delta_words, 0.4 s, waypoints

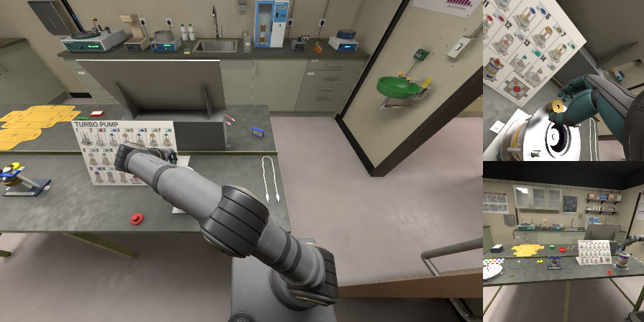R -267 483 377, 1 100 4, 11 -5 99, 34, tips 13 16 105, 21 63 105, 6 62 105. Base. Head 0 50. Camera 687, 0 77 64, 100 0 0

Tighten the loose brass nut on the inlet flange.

R right 1 down 2 near 2 ccw 56 open 1t500500500i500501500m500500500 B500500500
